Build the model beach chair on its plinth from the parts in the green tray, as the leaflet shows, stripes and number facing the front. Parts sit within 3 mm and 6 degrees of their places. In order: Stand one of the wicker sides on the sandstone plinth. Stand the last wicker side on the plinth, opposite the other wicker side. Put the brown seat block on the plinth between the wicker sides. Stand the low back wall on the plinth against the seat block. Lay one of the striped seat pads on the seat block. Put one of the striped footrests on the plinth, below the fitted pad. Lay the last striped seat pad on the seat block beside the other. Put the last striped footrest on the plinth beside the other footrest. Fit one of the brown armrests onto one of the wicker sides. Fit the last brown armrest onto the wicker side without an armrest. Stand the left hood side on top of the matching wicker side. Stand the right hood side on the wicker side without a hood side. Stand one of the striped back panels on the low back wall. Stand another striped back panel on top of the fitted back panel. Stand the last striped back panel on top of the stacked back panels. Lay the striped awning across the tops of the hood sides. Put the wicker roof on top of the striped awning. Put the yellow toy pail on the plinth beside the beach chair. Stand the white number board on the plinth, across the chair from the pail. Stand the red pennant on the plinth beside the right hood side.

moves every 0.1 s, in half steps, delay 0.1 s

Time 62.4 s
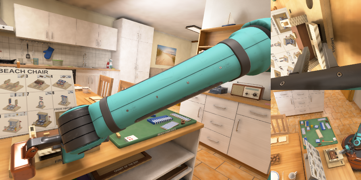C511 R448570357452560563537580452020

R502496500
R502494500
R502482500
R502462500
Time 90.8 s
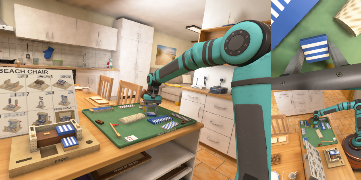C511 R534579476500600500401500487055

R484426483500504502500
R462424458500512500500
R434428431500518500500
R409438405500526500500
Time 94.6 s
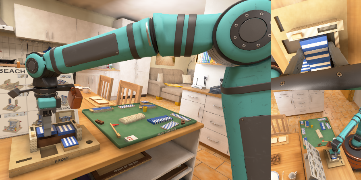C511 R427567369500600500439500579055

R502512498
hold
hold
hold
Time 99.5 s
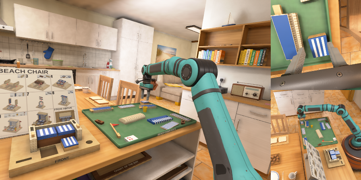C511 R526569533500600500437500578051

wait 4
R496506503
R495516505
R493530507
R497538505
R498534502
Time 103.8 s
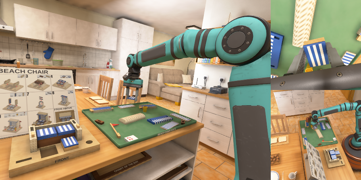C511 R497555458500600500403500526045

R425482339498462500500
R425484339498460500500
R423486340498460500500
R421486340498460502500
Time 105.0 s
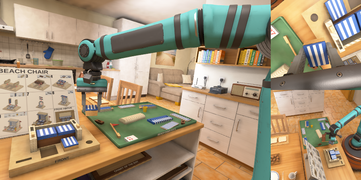C511 R457551383500600501408501461045

R406504359498464500500
R410508370498466500500
R425514392498472500500
R439522414498478502500
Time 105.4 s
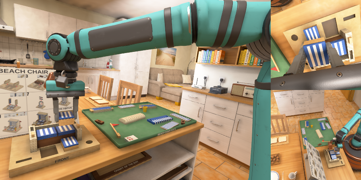C511 R443552362501600501417501444045

R459538445498486502500
R478558470
R492576487
R497580496
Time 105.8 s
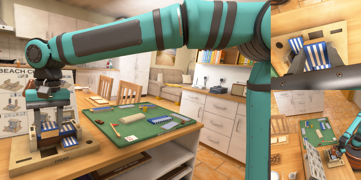C511 R438561355500600500421500439045

R502566498
R502548500
R502526500
R502512500
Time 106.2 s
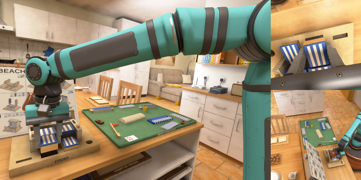C511 R438570355500600500421500439045

hold
hold
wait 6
R504500499
R504502497
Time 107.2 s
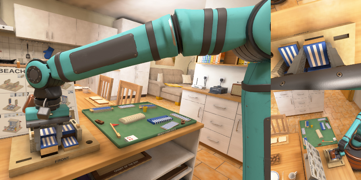C511 R437571355500600500421500439045

R504506497
R504510497
R502512500
R502512500
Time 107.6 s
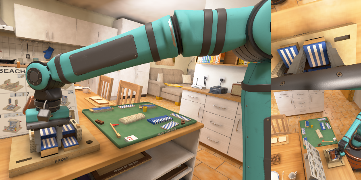C511 R438573355500600500421500439045

R502512500
R502512498
R502508498
hold
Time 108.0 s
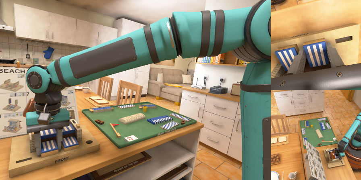C511 R438575355500600500421500439045

hold
R504498499500500500510
R502498500500500500507
hold
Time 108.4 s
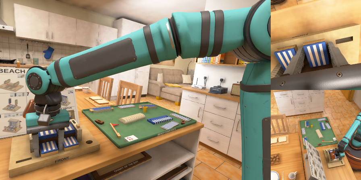C511 R438576355500600500421500439054

R502486498
R502470498
R504448499
R504432501
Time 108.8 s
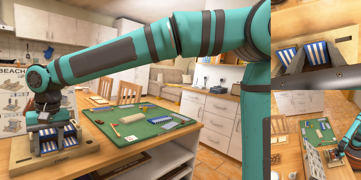C511 R438572354500600500421500439052

R523432514500504500500
R546442530500508500500
R581456554500516500500
R609466573500520500480
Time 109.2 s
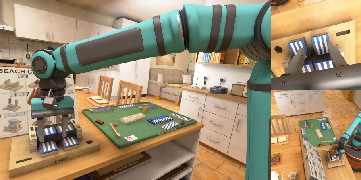C511 R443563359500600500418500442052

R633476589500524500500
R644482595500526500500
R649488600502528500500
R650492602502528500500
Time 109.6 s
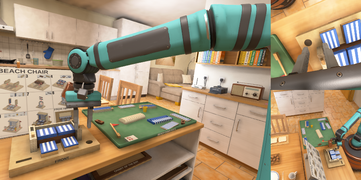C511 R465560374499600499411499454032

R650494602502528500500
R651496602502528498500
R651500602502528498500
R651502602502528498500
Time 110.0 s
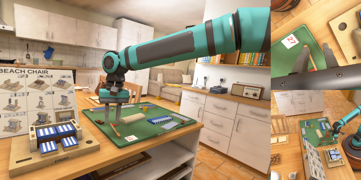C511 R489559390499600499405499469032

R651504602502528498500
R652504604502528498500
R652506604502528498500
R652506604504528497500
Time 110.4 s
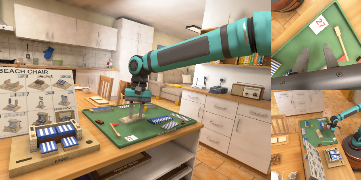C511 R512560407499600499401499485032

R651510602504528497500
R651510602502528498500
R650512604502528498500
R650514604502528498500
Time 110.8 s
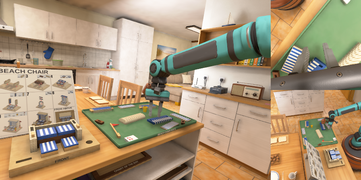C511 R536562423499600499400499500032

R650516604502528498500
R651518602502528498500
R647522598502528498500
R640526596502526498500
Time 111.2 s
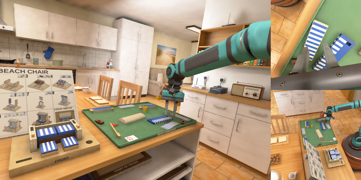C511 R560565440499600499401499516032

R624528584502522498500
R605528570502518498500
R577528551502514498500
R551526533502510498500
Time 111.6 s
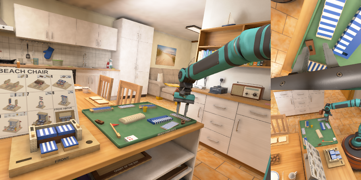C511 R577570452499600499404499527032

R528520519
hold
hold
hold
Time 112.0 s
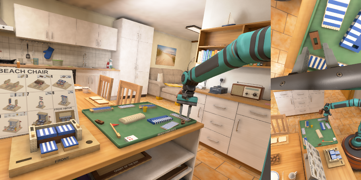C511 R581572455500600500404500530032

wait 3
R498498498
hold
R498498498
hold
hold
R500516498
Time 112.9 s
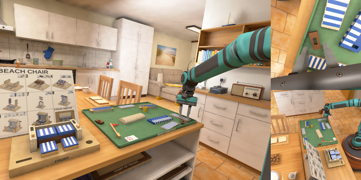C511 R581573455500600500404500530032

R500534498
R500546498
R500542498
R500528498
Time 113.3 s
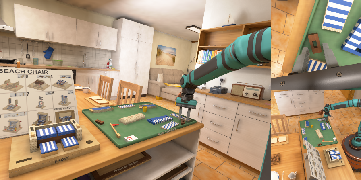C511 R581579455500600500404500530032

R500516498500500500468
hold
hold
hold
